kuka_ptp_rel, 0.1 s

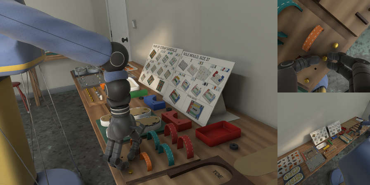R joints 95 74 -123 90 -62 1 -123, 634 -709 0, 0 0 -100, -65 -76 1, 18, tips 0 -21 159, 15 20 160, -15 19 160. Torso joints 788. Base. Camera 672 -1405 474, 3 95 -32, 99 -7 -9

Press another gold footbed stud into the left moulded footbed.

PTP_REL {A1 -0.12, A2 -0.02, A3 -0.02, A4 -0.11, A5 0.13, A6 0.02, A7 -0.08}
GRIP(18.5)
